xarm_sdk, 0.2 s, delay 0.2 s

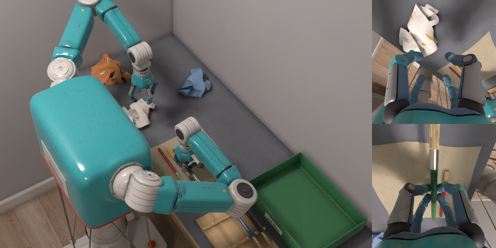R 317 -104 60, 0 2 -100, -70 72 1, 16, tips 0 -15 122, 15 0 122, 0 14 122, -15 0 122. L 316 197 172, 1 -1 -100, 100 -1 1, 59, tips 0 37 123, 36 0 123, 0 -36 123, -36 0 123. Base. Camera -270 -937 1484, 37 53 -76, 83 -55 2
right.set_servo_cartesian([316.8, -103.6, 59.6, 179.4, 0.7, -135.7])
right.set_gripper_position(110)
right.move_thumb(0.0, -15.3, 121.9)
right.move_index(14.7, 0.0, 122.0)
right.move_middle(0.0, 14.5, 122.1)
right.move_ring(-15.4, 0.0, 122.0)
left.set_servo_cartesian([316.1, 197.4, 172.1, 179.6, 0.6, 89.7])
left.set_gripper_position(401)
left.move_thumb(0.0, 36.6, 123.2)
left.move_index(36.3, 0.0, 123.2)
left.move_middle(0.0, -36.3, 123.2)
left.move_ring(-36.3, 0.0, 123.2)
base.move(0.0, 0.0, 0.0)

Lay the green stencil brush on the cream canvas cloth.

right.set_servo_cartesian([306.6, -50.3, 49.7, 179.4, 0.9, -135.7])
right.set_gripper_position(8)
right.move_thumb(0.0, -8.6, 118.7)
right.move_index(5.7, -1.0, 117.5)
right.move_middle(-1.0, 4.4, 117.1)
right.move_ring(-4.6, -1.0, 117.0)
left.set_servo_cartesian([315.9, 197.4, 172.2, 179.6, 0.7, 89.7])
left.set_gripper_position(406)
left.move_thumb(0.0, 37.0, 123.6)
left.move_index(37.1, 0.0, 123.6)
left.move_middle(0.0, -37.0, 123.6)
left.move_ring(-37.1, 0.0, 123.6)
base.move(0.2, 0.0, 0.0)
